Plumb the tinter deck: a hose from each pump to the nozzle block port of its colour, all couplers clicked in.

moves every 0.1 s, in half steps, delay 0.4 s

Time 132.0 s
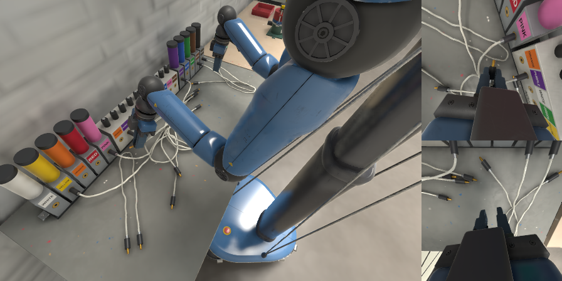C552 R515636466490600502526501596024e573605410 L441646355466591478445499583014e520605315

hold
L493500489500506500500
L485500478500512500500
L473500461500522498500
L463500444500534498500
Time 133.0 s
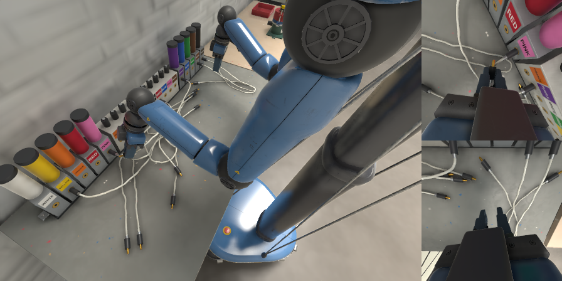C552 R515636466490600502526501596024e573605410 L433646343463592487467500595014e523606310

L465508480498566498500
L469514496498554498500
L477520507498538500500
L485514508500524500500
L493506505500512500500
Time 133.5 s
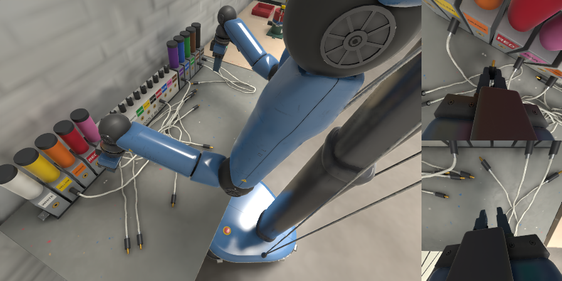C552 R515636466490600502526501596024e573605410 L423648333465593510526500597014e520606307

hold
hold
hold
L486498502498502502500
L476498505499502504500
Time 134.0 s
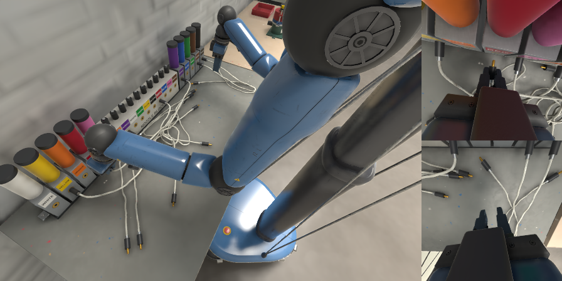C552 R515636466490600502526501596024e573605410 L420651335468593516544500590014e516605307

L479498507
L485500506
L484498504
L486498504
L488498503500502502500
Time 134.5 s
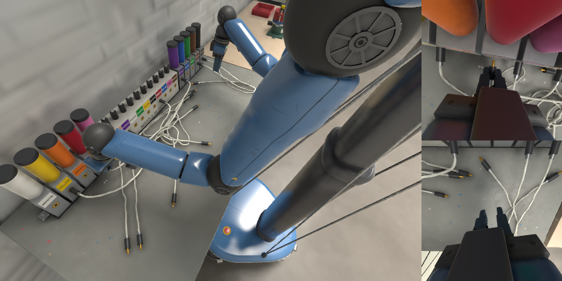C552 R515636466490600502526501596024e573605410 L417651336467593516544500590014e514604308

hold
R498500500
hold
L490498501
L483498506
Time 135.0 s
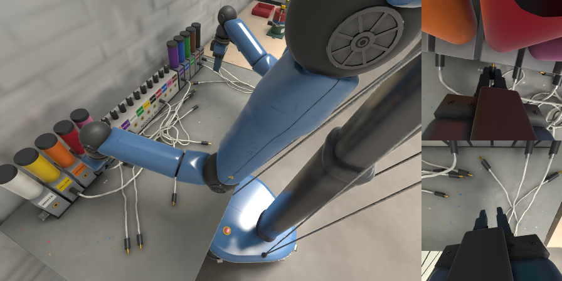C552 R515635465490599502526501596024e573605410 L416651336468593516545500589014e512604309

L471498512501502504500
L460500517503500508500
L448500523506500513500
L450502520
L454500518
L473500507501500508500
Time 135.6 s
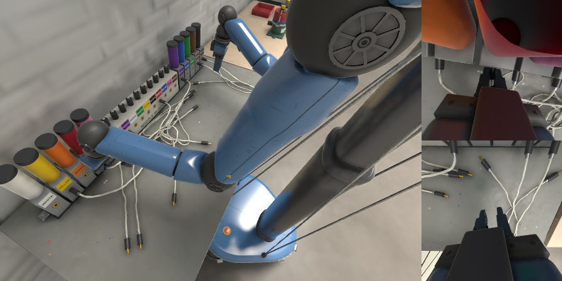C552 R516635465490599502526501596024e573605410 L414651337467593516545500589014e510603309

L492498499499500504500
L499498496498502502500
L505498495
hold
L504498498500500500500
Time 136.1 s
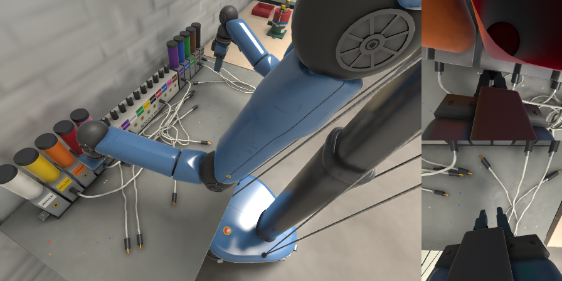C552 R515635466490599502526501596024e573605410 L414651337467593516545500590014e510603309

hold
hold
L504498498500502500510
L505498495
hold
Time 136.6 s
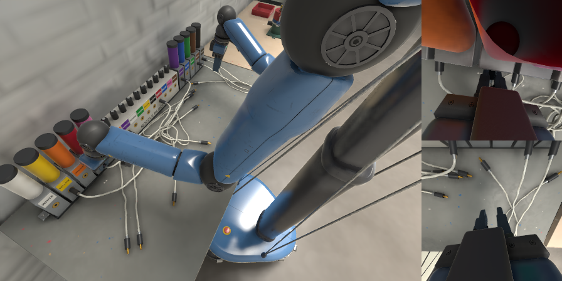C552 R515636466490600502527501596024e573605411 L414651337467593516545500590014e511604309

hold
hold
hold
R498500498 L500498502
R489500491 L504484499
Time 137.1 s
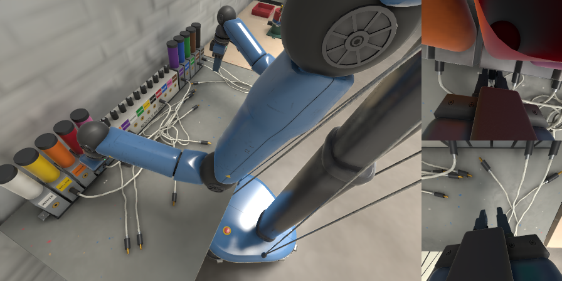C552 R515636466490600502526501596024e573605411 L414651336467593517545500589024e512604309

R475496481 L514468498
R457492461 L539452503499500496500
R440490443502502502500 L566444510497500494500
R433490434 L583448520497500492500
R429490434500502502500 L594458526497500492500
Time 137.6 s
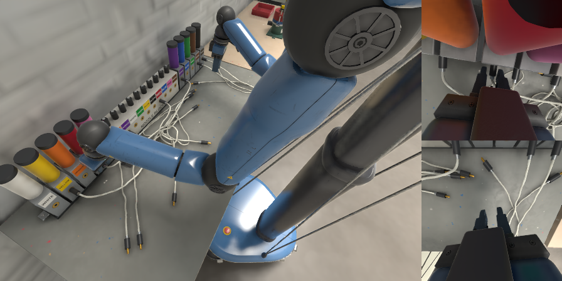C552 R512635463490600502526501596024e572605410 L416647336467593517545500589024e513604308

R427490435 L597464532497500490500
R427490435 L595466532499500490500
R425490435500502502500 L595466532499500490500
R427490435 L591466531497500490500
R429490436500502502500 L574472525497500492500
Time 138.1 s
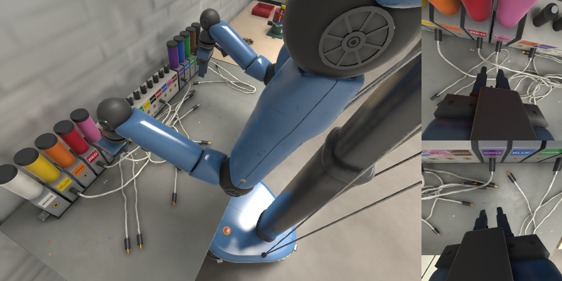C552 R494633446490599504528499596024e565604409 L438634342472595514545500589024e524606307

R434490440 L553482518499500494500
R450492454498502500500 L530490510
R466494470 L513496504499502496500
R482498484 L504500501
R493498493500500502500
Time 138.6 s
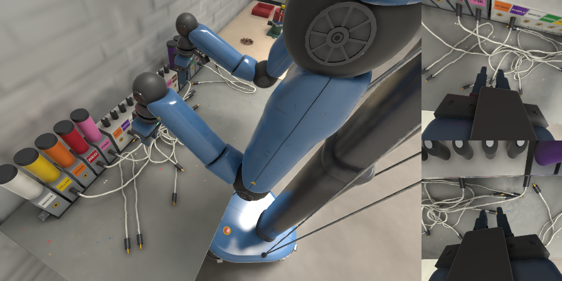C552 R474630428489599505530499596024e553600407 L459626349479597512545499590024e532606304

hold
hold
hold
hold
R503502506500510500500 L504502499500488500500
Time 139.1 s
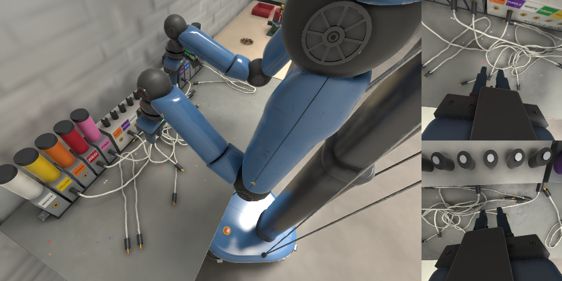C552 R469629424489599504530499595024e549599406 L461626350480597512545498589024e532606304

R505506511500524500500 L508506497500474498500
R512510519500544500500 L513510494501456496500
R517514526500560498500 L519516494501440496500
R520516530498568498500 L523520491501432496500
R520516532498570500500 L523522491503430494500
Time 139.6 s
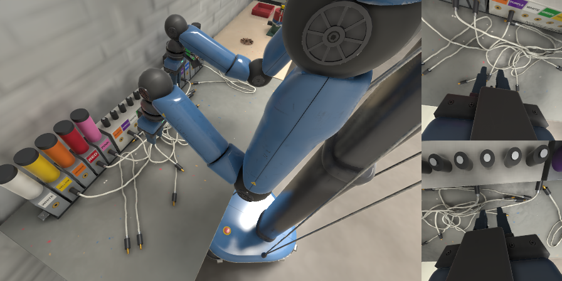C552 R470630425489599505539500592024e550599406 L462626349480597510536498593024e532606304

R522518531500572500500 L523522491505428493500
R522518531500572498500 L523520491505428493500
R520516532498572500500 L523518491505428493500
R520516530498572500500 L523518491505428495500
R522518529498570500500 L523518493507428495500
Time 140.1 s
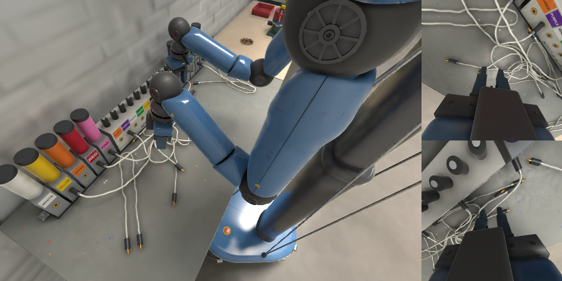C552 R475635433495599509586500551024e552600407 L467632347482598500474495596024e535606302

R520516532500570500500 L523518493507428495500
R520516530500570500500 L521516491507428495500
R518514528498566500500 L521514493509428495500
R515510522498552500500 L523512493510428497500
R510508515500534500500 L523510493508428497500
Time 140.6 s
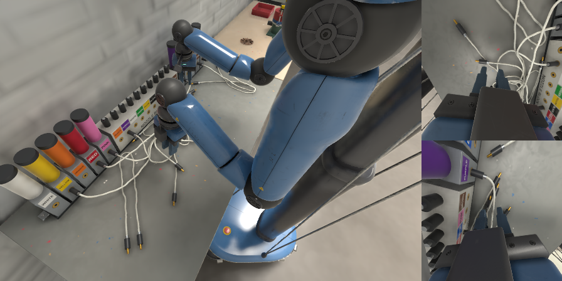C552 R481640442501600509599500485024e553600410 L474637345489599496418493557024e538606299

R507504507502518502500 L521504493504428498500
R502500502500508502500 L521500493501428496500
R500500500 L522500495501430496500
L520500496502434498500
L514500496502446498500
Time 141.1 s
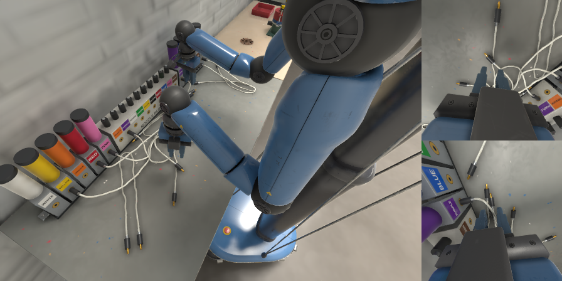C552 R484642447504600507584500446024e553600412 L480640343495600497401495491024e542606296

L510500497502462498500
L506500497502480500500
L504500499500492500500
hold
L500500500500500500500
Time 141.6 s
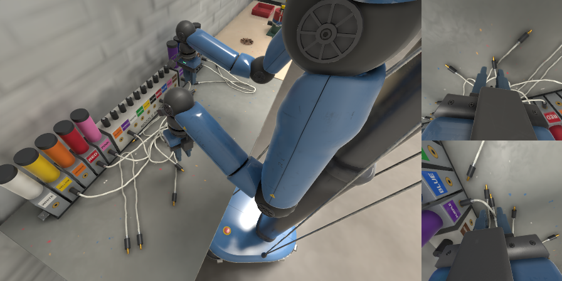C552 R484643447504600507583500445024e553600412 L484640342499600497419498441024e543605295

hold
L500500500
R502500500 L500502500500500500504
R505504495504500503500 L500514498498498498500
R509512491509500509500 L499530496496496497500
R514524482514498516500 L497552494493494493500
R519536477517496522500 L497572492493492489500
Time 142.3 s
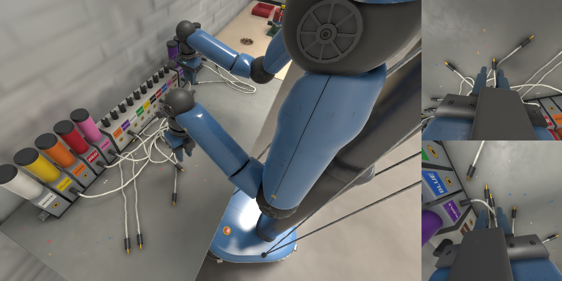C552 R484643447504600507583500445024e554600412 L485640342499600497422498438024e544605294

R516548484512498517500 L497580492493494491500
R507554493507500507500 L497574494495496493500
R502546498502500504500 L498552496
R496532501 L498526500
R481520510 L496510502
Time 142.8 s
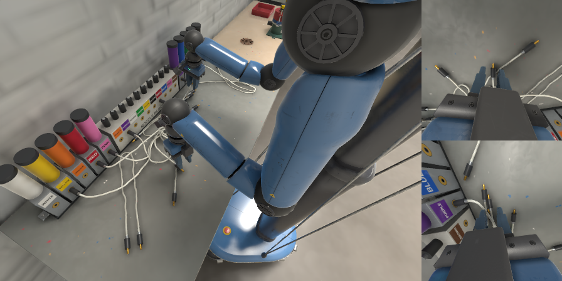C552 R488649443491598517583517447024e568605405 L484654340506599492425499434028e542606296

R468512520 L493502507
R474514517 L485502512500500500500
R485518512 L478502515
R493518507 L474502519
R500516502 L476502519
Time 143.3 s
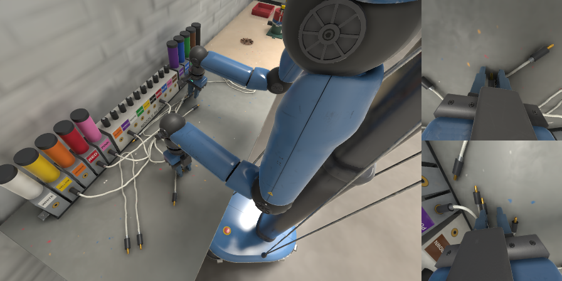C552 R486659444489597519583520448024e566604405 L483664340509599490426500433028e541606297

R510510497500502498500 L484500514
R519504490497506494500 L489502507
R523502487495506491500
R519504490490506487500
R510506497486504482500
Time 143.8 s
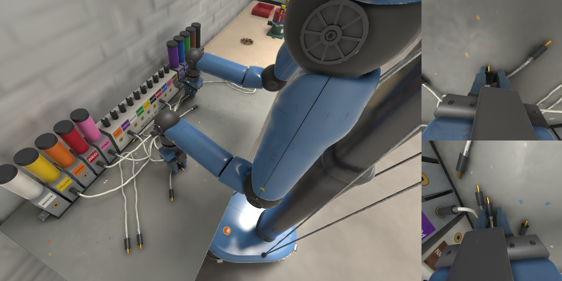C552 R484663446489598519582520447024e565604406 L478664344509599490426500433028e536606301

R498506502485502478500
R494504503490500485500
hold
hold
R500500500500500500476 L500502502500500500472
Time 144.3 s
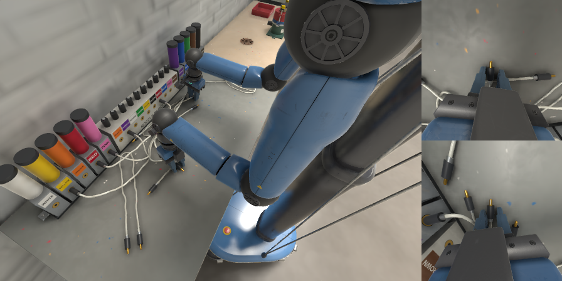C552 R488664444501599511582505442024e559602408 L477664344509599490426500433028e536606302

R500500500
hold
hold
L500500500
hold
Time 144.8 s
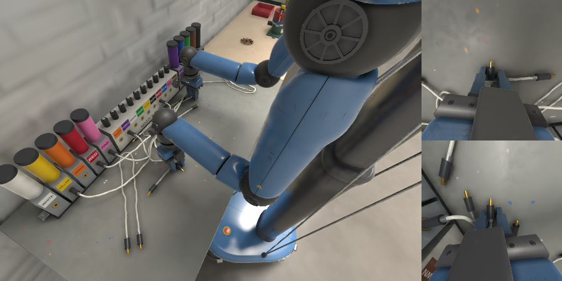C552 R487664444506599508582500442024e558602409 L477664344509599490426499433028e535606302

hold
hold
R508490499502508498500 L498484502502500502500
R519478494504518498500 L497464504505502505500
R536474483505536495500 L493438505507504509500
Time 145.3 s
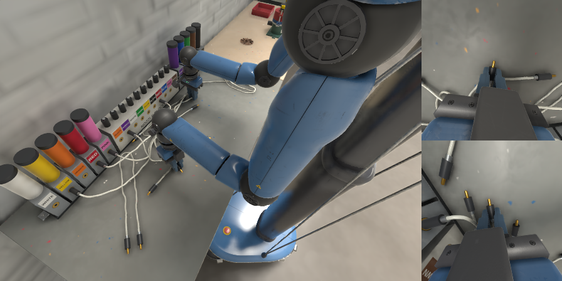C552 R487664444506599508582500442014e558602409 L477664344509599490426500433014e536606302

R549474474507554491500 L489418505509508511500
R558484464508562487500 L473426497507530509500
R558496460508564487500 L456446487502554504500
R551518459506560487500 L447470480498566500500
R540532465503552490500 L447488477494570499500
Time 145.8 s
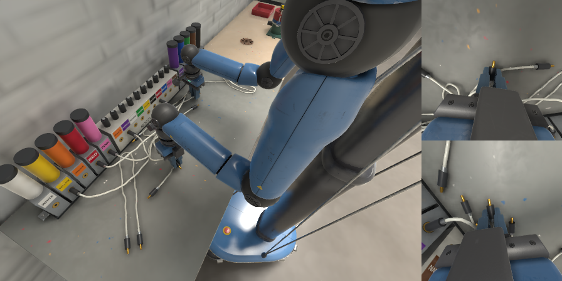C552 R493659441510599510568500427014e562603407 L476654345504600494425499434014e537606301

R523528477501532494500 L447496477492572499500
R511518489499512496516 L447498478494574499500
R503510496500504498500 L449496476494574501500
L449494476492572503500
L449496476492572503500
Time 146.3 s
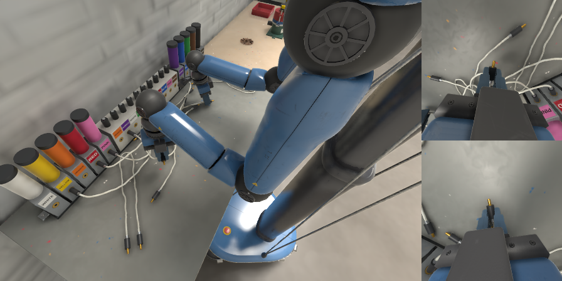C552 R506662431526597506521500402014e568605404 L463643341499600494401498483014e530606306

L447496477492572503500
L447496477494572503500
R500498500 L447496477495572505500
R498486500500500502500 L449496476495572507500
R492468499501498504500 L448494474495574507500
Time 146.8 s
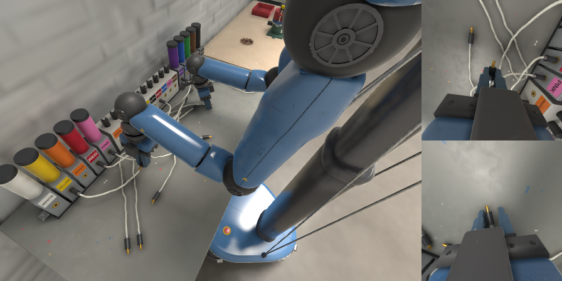C552 R507664431527596505518500402030e567605404 L449643334492599490414498550014e523606308

R477446497501488506500 L446494475495574507500
R463432497501474510494 L447496477497572508500
R452438500499454508500 L446498475497572508500
R446452505499438506500 L446500475499572508500
R439466512499434504500 L443510479501572508500
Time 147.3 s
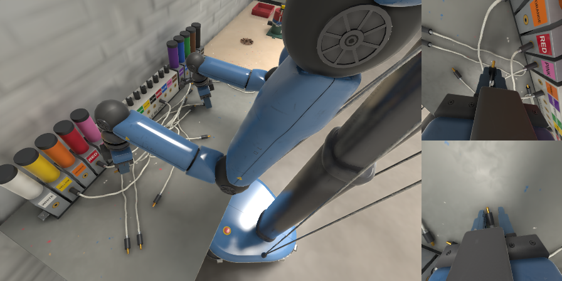C552 R504657430524597506522501402030e567605404 L433641327481598496472499596014e518605308

R436478518498434500500 L443522483501566508500
R435488526498434498500 L455538494499544504500
R435494530500440498500 L468546504498518502500
R449498525500454498500 L483534506
R468498516500468498500 L494516503
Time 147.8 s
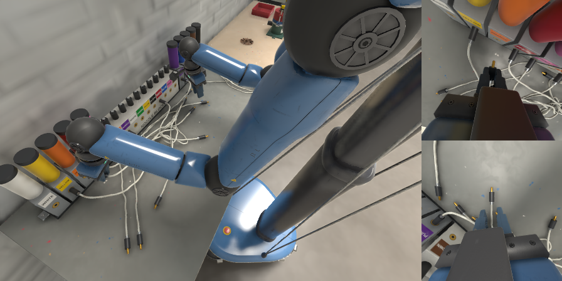C552 R491646432513598514565502424024e558602405 L419643322476597509532499595014e510603306

R485498508500482500500
R494498503 L502500500
R498500500500498500500
hold
hold
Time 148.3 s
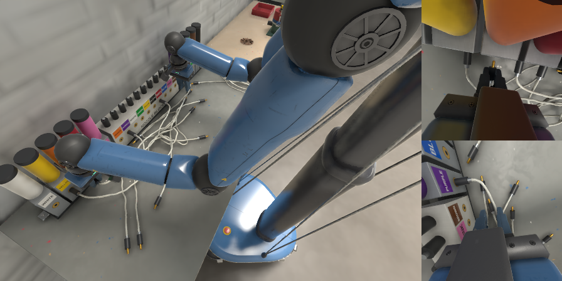C552 R477645438509598518591499459024e549599408 L413651322475596512545500590014e507603306

hold
hold
hold
hold
hold
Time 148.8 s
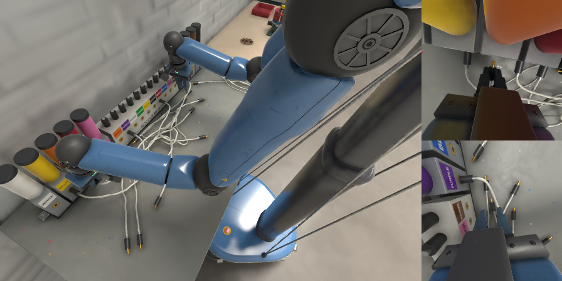C552 R477645439508598518592499461024e548598408 L413651322475596512545500590014e507603306

hold
hold
hold
hold
hold
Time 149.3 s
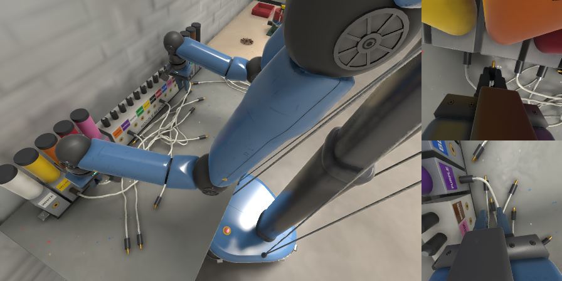C552 R477645439508598518592499461024e548598408 L413651322475596512545500590014e507603306

hold
hold
hold
hold
hold
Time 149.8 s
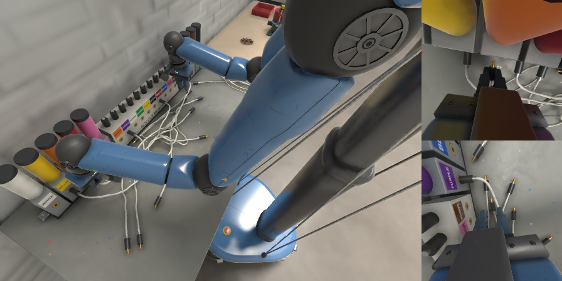C552 R477645439508598518592499461024e548598408 L413651322475596512545500590014e507603306

hold
hold
hold
hold
hold
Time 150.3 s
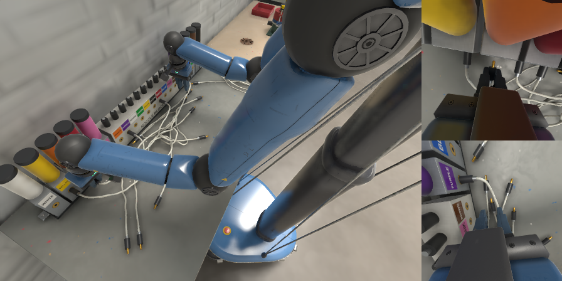C552 R477645439508598518592499461024e548598408 L413651322475596512545500590014e507603306

L495500505500502498500
L485500508499502496500
L481498508
L483498510
L481500510
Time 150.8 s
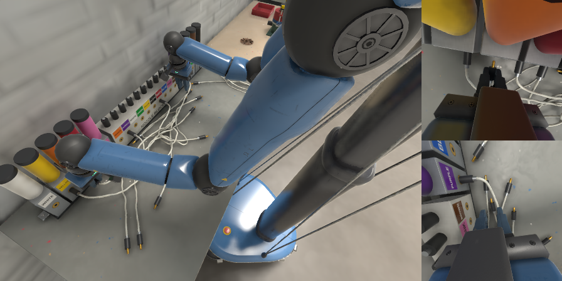C552 R477645439508598518592499461024e548598408 L413651322476596512545500589014e506602307

L473500513500500502500
L458500521503500508500
L449502525505500511500
L449502525506500513500
L456502520
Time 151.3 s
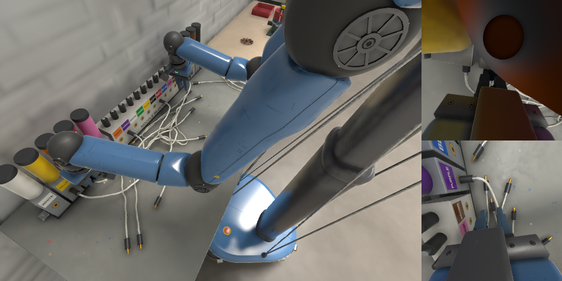C552 R477644438508598518592500461024e548598408 L409651324478597512545499589014e500600308

L475500509501500506500
L494500501500500502500
L504498498500500500500
L508498499
L508498499
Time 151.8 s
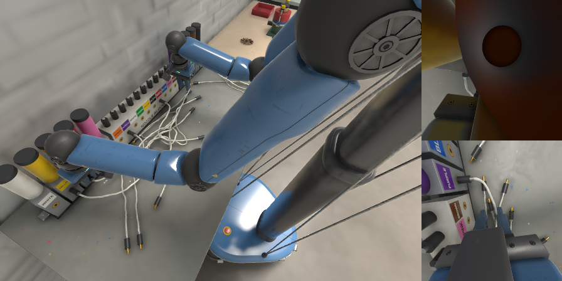C552 R478644438508598518592500461024e549599408 L407651325477597512545499589014e498599308

hold
hold
hold
R502498500500500500495 L508500499500502500510
hold
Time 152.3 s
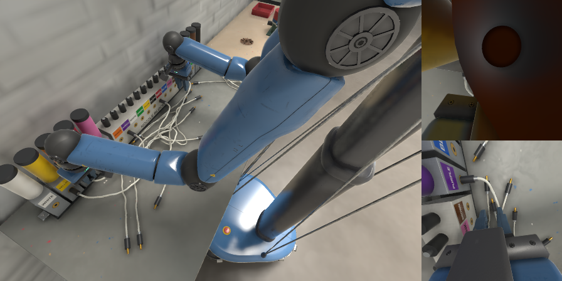C552 R476645439508598518592499460024e548598408 L407651325477597512545500589014e500600308

hold
L510498497500500498500
hold
hold
R498502500 L500498502
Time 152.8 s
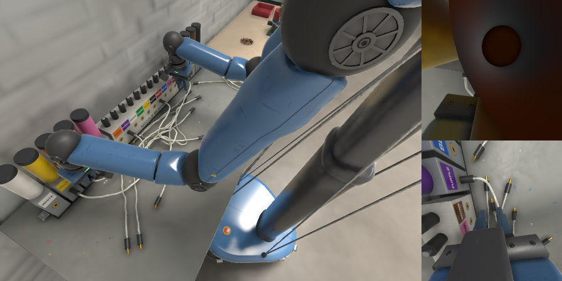C552 R477645439509598518592499461023e548598408 L407651325477597512545500589015e501601308

R492508501498496502500 L502486500
R486516502498494502500 L509468495500496500500
R488534502498494502500 L526456479500476500500
R492548501498496502500 L542456464500454500500
R496546501 L549468458500438500500
